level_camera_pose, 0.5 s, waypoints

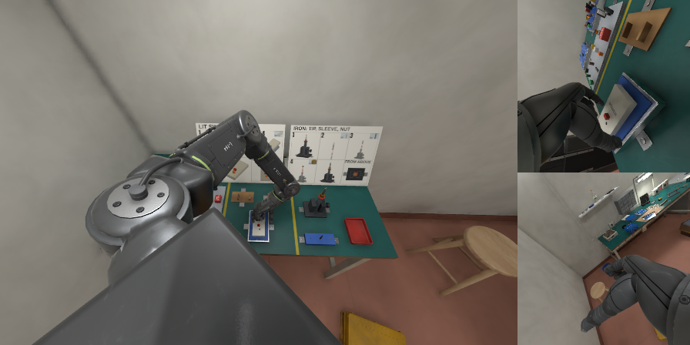R 534 84 -36, 53 37 76, 73 25 -64, 81, tips 13 -10 103, 18 89 104, 3 90 105, -11 90 102, -24 88 86. L 13 691 299, -2 87 -50, 100 0 -3, 42, tips 12 -2 104, 12 -76 105, 6 -37 62, -8 -34 55, -18 -33 49. Base. Head 45 51. Camera 747, 0 78 63, 100 0 0
R633521241553537576573525436081t500500500i500500500m500500500r500500500l500500500 L503673325498587450600500497042t500500500i500500500m500500500r500500500l500500500 B500500500 E500500

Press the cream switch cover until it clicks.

R634521241553537576573525436081 L510676326498587450600500497043t500501500i500499500
